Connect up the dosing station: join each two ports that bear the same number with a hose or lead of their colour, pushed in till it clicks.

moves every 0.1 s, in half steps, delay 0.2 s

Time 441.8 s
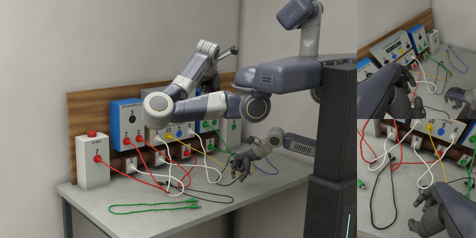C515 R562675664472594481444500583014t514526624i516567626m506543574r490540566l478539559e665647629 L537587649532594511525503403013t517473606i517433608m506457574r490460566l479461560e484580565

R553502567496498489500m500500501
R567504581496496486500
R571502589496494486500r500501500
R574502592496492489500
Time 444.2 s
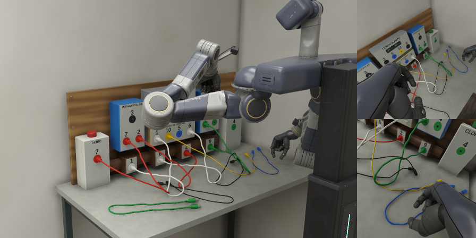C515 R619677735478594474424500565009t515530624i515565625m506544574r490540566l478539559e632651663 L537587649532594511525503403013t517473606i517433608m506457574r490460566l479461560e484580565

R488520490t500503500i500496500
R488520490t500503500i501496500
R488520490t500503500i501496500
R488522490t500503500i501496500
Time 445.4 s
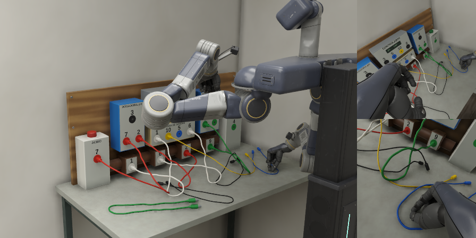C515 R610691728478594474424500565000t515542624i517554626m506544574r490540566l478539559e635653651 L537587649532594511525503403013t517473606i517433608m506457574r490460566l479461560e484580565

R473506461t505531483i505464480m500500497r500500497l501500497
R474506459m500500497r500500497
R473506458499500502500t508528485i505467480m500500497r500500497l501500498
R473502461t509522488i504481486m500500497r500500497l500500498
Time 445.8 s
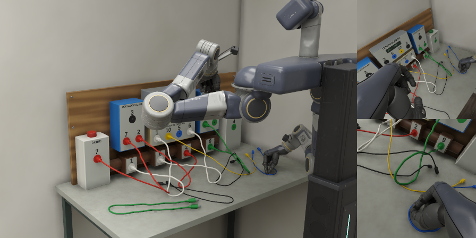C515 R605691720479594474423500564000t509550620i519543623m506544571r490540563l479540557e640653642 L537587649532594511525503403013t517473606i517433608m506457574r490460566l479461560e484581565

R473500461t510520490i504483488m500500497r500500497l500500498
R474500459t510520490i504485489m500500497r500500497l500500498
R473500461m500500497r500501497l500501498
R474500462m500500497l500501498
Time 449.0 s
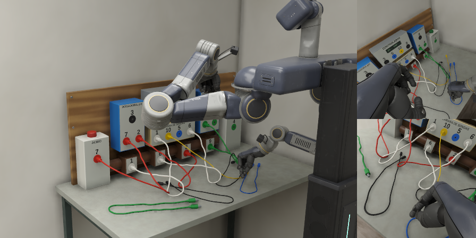C515 R567674670478594474423500564000t509552620i520539621m506545566r490542559l479541553e662647626 L537587649532594511525503403013t517473606i517433608m506457574r490460566l479461560e484580565

hold
Rt504496502m500499502l500499501 B500499499
Ri501506503r500500501 B501497493
Rt504496501 B502491481
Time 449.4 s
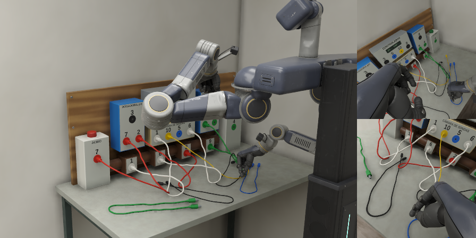C515 R567674670478594474423500564000t509550621i520542622m506544566r490541559l478540554e662647626 L537587649532594511525503403013t517473606i517433608m506457574r490460566l479461560e484580565

Rt503496501l501500501 B504485467
B506478455
Rt502493503i500508503m500500502r500500502l501500501 B507473444
Rt502494502i501507502m500500503r500499503l500500502 B507470436
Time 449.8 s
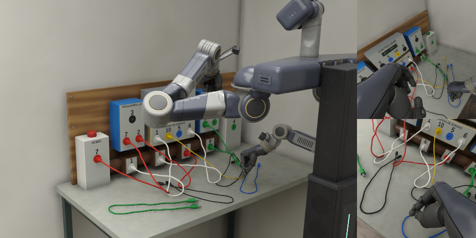C515 R575674676476594476428500570000t509550620i520543623m506544568r490541560l479540555e668647626 L543587657533594509518503402013t517473606i517433608m506457574r490460566l479461560e485580582

Ri501507502m500500504r500499503l500499503 B508467430
Rt502499500i501502501m500500502l500500502 B508466427
Rt502499500m500500499r500500499l501500500 B508465426
Rt502500500l500501498 B507467428
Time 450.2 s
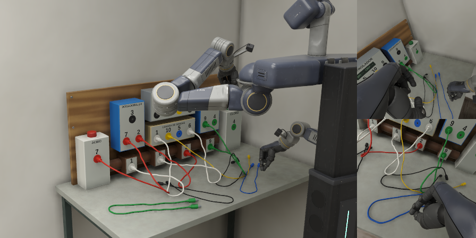C515 R600674693472594481443500582000t509546621i521548624m506544571r490540563l479539557e682647625 L565587681534594502498503400013t517473606i517433608m506457574r490460566l479461560e494580619

Rm500500498r500501498 B507469434
Rm500500498r500501498 B507472441
B506477451
Rt502500501 B504483462
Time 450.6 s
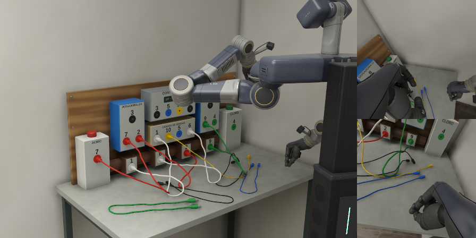C515 R630674704468594487462500592000t509546621i521548625m506544569r490541562l478540556e695647620 L594587700534594495477503403013t517473606i517433608m506457574r490460566l479461560e510580653

B503489475
B502495488
Rt502499500m500500501
Rt502498501i499501501m500500502r500499501l501499501
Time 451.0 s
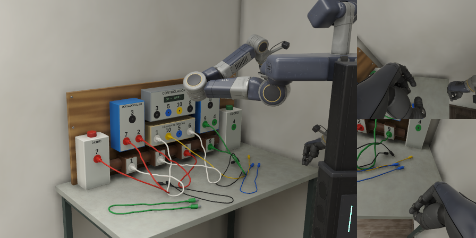C515 R645674707467594490472500596000t509546622i521548625m506544568r490541561l478540555e699647618 L609587707533594492467503406013t517473606i517433608m506457574r490460566l479461560e518580666

Rr500499502
Rt502499500i500501500
Rt502499501i500502501m500500501l500500501
Rm500500502r500500502l500500501
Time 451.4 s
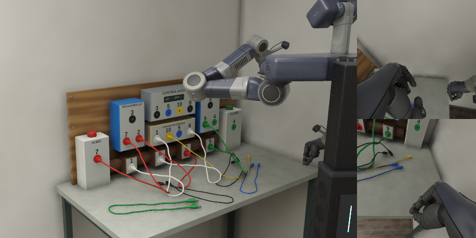C515 R644674707467594490472500596000t509545622i520548625m506544570r490541562l479539556e699647618 L607587706533594492467503406013t517473606i517433608m506457574r490460566l479461560e518580666

Ri500503501l500500501
Rt502499500i500503501l500500501
Rt502498501i500503501m500500501l500500501
Rm500500502r500500501l500500501
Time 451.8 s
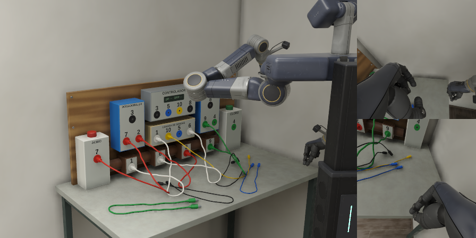C515 R645674707467594490472500596000t509545623i520548625m506544572r490540564l479539557e699647618 L608587707533594492467503406013t517473606i517433608m506457574r490460566l479461560e518581666

Rt503501500i501499500m500500501
Rt502503499i500497499m500500498r500500498l501500499 Lt501502504i499497505
Rt502503499i500497499m500500497l501501498 Lt501511513i498486514
Rm500500497r500500497 Lt502526518i497471517
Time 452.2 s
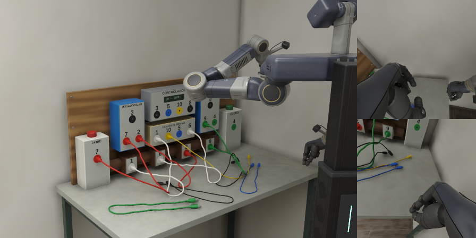C515 R645674707467594490472500596000t510545623i521550625m506544573r490540565l479539558e699647618 L608587707533594492467503406013t517473607i517433609m506457574r490460566l479461560e518580666

Rm500500497r499501498l500501498 Lt500534513i499468510
Lt498527504i501480502
Rr500501499 Lt496514498i501490498
Rr500500499 Lt497506498
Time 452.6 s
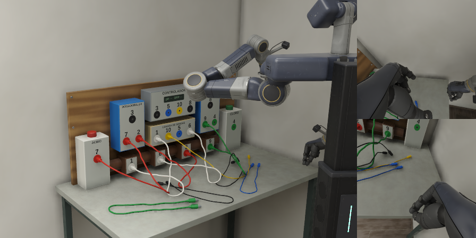C515 R645674707467594490472500596000t510545622i521549625m506544569r490541561l479540556e699647618 L608587707533594492467503406064t518507625i515398625m506457574r490460566l479461560e518580666

hold
hold
R513492500504502501500t502500500i500499500 L502514501500498500500t500487502i500507502
R529482503510502501500t501493501i499505501m500500502r500500502l500499501 L502532507501496498500t500483502i500511502
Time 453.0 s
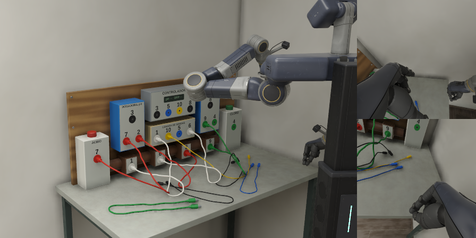C515 R645674707467594490472500596000t510545622i521549625m506544568r490541561l479540555e699647618 L608587707533594492467503406072t515513623i515394624m506457574r490460566l479461560e518580666

R549468505516504500500t501485501i498513501m500500505r500498503l501498503 L503558515501490498500t500485501i500512501
R560460507521506500500t502483501i498518501m500500506r500498503l500499504 L503580521500486497500t500490500i500512500
R553466506518504500500i498514500r500499503l500499502 L502596525501480496500t500490500i500511500e502558473
R537478506513502500500t501494500l500500502 L499602528501474496500t500487500i500512500
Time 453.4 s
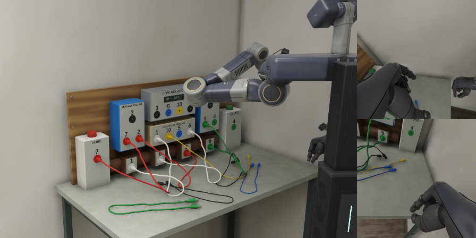C515 R654668709467594502475489596004t511533624i519559626m506543573r490539564l479539558e699644611 L608599710535593494474503404047t515495625i515409625m506457574r490460566l479461560e518589663

R519488503t502498500i498502499 L497600529501466496500t500489500i500511500
Rr500501501 L494596529501456496500t500490500i500511500
Ri498500500 L491590529500448494500t500492500i500512500
R501500498i499500500 L489586528500444494500t500492500i500511500e529564503
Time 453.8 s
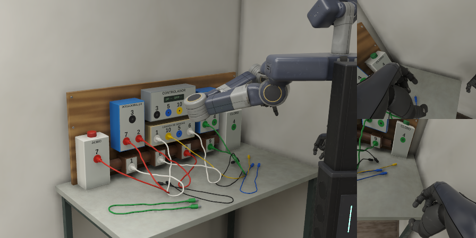C515 R659665710467594508476484596013t513527624i517566625m506544575r490540566l479539560e699642609 L607621717539592503498504400027t515482625i515423626m506457574r490460566l479461560e520603658

Ri499500500 L491584526501444496500t500496500i499506500e535566509
Rt501501501i499500500 L491584526501442496500i500501500e543572508
Ri499500500 L489584528501442496500t501490497i501511497m500500499r500500499l500499499e550572506
L491584529502444494500t500498500i500501500m500500501r499500500l500499500e556570503
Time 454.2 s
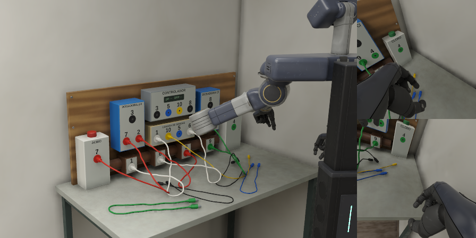C515 R659665710467594507476484596014t514526624i516566626m506544575r490540566l479539560e699642609 L605640724539590519540502408016t515475625i515432626m506457574r490460566l479461560e527618659

L491584529504444495500e560568504
L492584528504442495500r500500501l500500501e566564503
L492584528504442495500t500501500i500499500e570558502
L492582528504444495500e572554501
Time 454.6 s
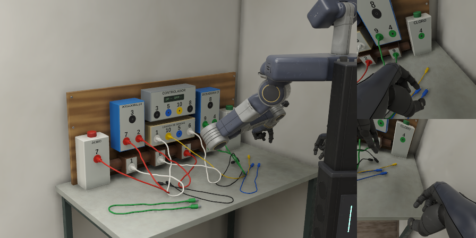C515 R659665710467594507476484596013t514527625i515567626m506544575r490540566l479539560e699642609 L603659731531588536574501433012t515473625i515434626m507457575r490460566l479460560e540633659

L494574526505450497500e570546502
L495564522504458498500e562536501
L495546515503470500500e546522502
L496528507501482498500e526512504
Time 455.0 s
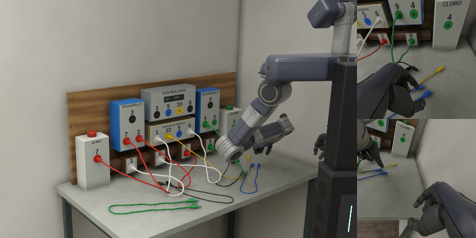C515 R659665710467594507476484596013t514527625i515567626m506544575r490540566l479539560e699642609 L601676738518586548594500465012t515473624i515434625m507457575r490460566l479461560e555643659

L499510502501492498500
hold
L501498498
L501500498500500500500
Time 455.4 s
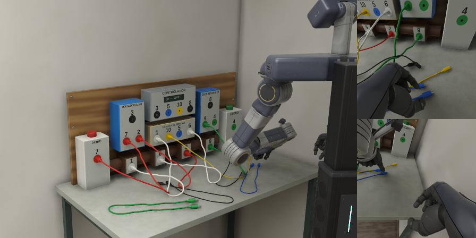C515 R659665710467594507476484596013t514527625i515567626m506544575r490540566l479539560e699642609 L600679739514586550596500473012t515473624i515434625m507457575r490460566l479461560e558645659

hold
L500500500499500502500t500499500
L498506511492500503500t501492498i501507498m500500499r500500499l500500499
L498514524482500506500t500498500i500502500r500499500
L498526533475502508500t501490498i501509498m500500498r500500499
L498534533474502506500t501483494i502517494m500500497r500500497l501500497
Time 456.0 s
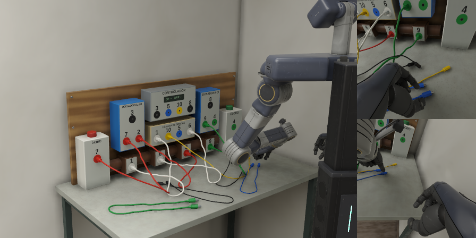C515 R659665710467594507476484596013t514527625i515567626m506544575r490540566l479539560e699642609 L600681741513588546596500473007t515469624i516438624m507457574r490460566l478461560e560644663

L497534521483500504500t499503501i499497501m500500501r499500500l501500500
L500530506493500502500t499509502r500500501
L500524497t499511503l500500502
L500516497
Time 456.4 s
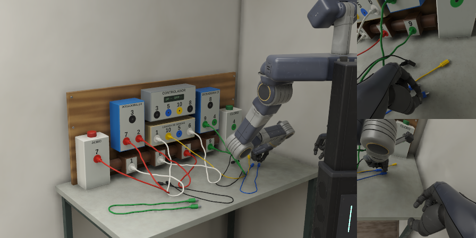C515 R659665711467594507476484596013t514527625i515567626m506544575r490540566l479539560e699642609 L600688746509595531596500473000t515463622i516443624m507457573r490460565l479461558e563642671

hold
hold
hold
hold
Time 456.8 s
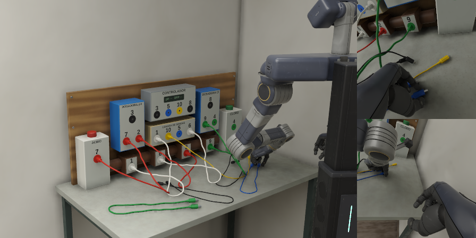C515 R659665710467594507476484596013t514527625i515567626m506544575r490540566l479539560e699642609 L600691746509595531596500472008t515470624i515436626m507457575r490460566l479461560e564643670

hold
Lt500505501i499493501
Lt500518503i499480502
Lt500532501i499466500
L500506497t500538498i500463497
Lt499530496i501475496
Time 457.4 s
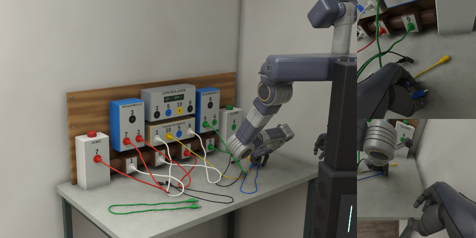C515 R659665710467594507476484596013t514527625i515567626m506544575r490540566l479539560e699642609 L600690746509595531596500472021t516477626i515427627m507457575r490460566l479461560e564643670

hold
Lt499508498
hold
Lt500501500
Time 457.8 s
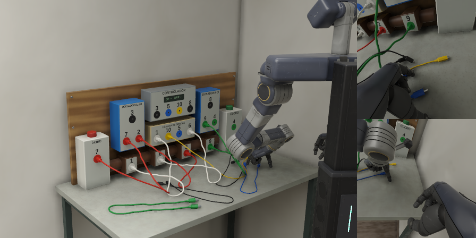C515 R659665710467594507476484596013t514527625i515567626m506544575r490540566l479539560e699642609 L600692746509595531596500472071t515512623i515395624m507457575r490460566l479461560e564643670

Lt500499500
Lt500494502i500508502
L500490497t500494502e495496503
L500484497t500493501i500509501e492494503
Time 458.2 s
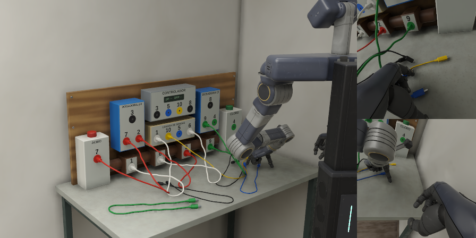C515 R659665710467594507476484596013t514527625i515567626m506544575r490540566l479539560e699642609 L600691746509595531596500472073t515514622i515394624m507457575r490460566l479461560e564643670

L500488497503500500500t500494500
L498496496i500505500
L500500494t500495500
Lt500493500i500505498
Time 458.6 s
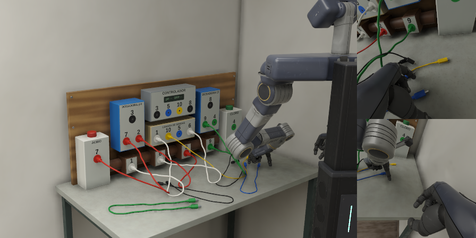C515 R659665710467594507476484596013t514527625i515567626m506544575r490540566l479539560e699642609 L599689746509594532596500472059t515504624i515405625m507457575r490460566l479461560e563642670

L500498497501500498500t500493500
L500498497t500494498i500505495
L500500497503500500500t500495497i500502499
L500504497t500487501i500512500m500500498r500500499l500500499
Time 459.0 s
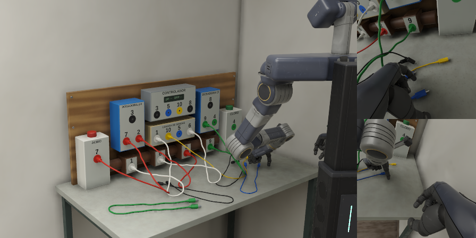C515 R659665710467594507476484596013t514527625i515567626m506544575r490540566l479539560e699642609 L599689745510594533596500472048t515497624i515411624m507457575r490460566l479461560e563643669

L500506497t500501500i500502496m499500500r499500500l500501500
L500506497t500500494i500502492
L500508497t500502492i500498492m500500501r500500501l500500501
L501508498t500497489i500502492
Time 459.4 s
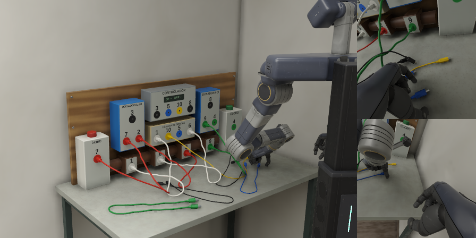C515 R659665710467594507476484596013t514527625i515567626m506544575r490540566l479539560e699642609 L599690745509594534596500472038t515491623i516419620m506457574r490460566l479461559e563643668

L502508501t499496491i500504492
L502508501t500495492i500504494
L500510500t501495494i501504497
L500510500t501495497i501505500
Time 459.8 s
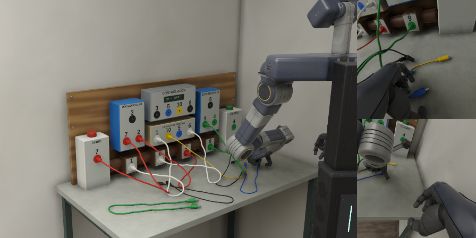C515 R659665710467594507476484596013t514527625i515567626m506544575r490540566l479539560e699642609 L599692745509594533596500472034t515488611i516421609m506457574r490460566l478461560e563643668

L501508498t501495498
L501506498t500495499i500505500
L500506497t501495500
L498504499
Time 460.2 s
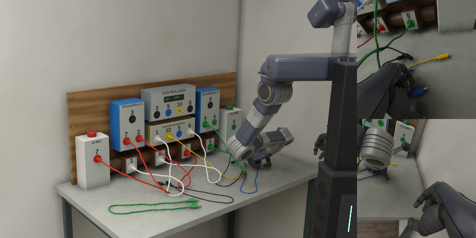C515 R659665710467594507476484596013t514527625i515567626m506544575r490540566l479539560e699642609 L600695746509594533596500472025t516481606i517426608m506457574r490460566l478461560e564643668

L498502499i500501500
Lt500496499i501507498m500500499r500500499l501500499
Lt500489497i502513495m500500497r500500497l501500497
Lt501486496i503514494
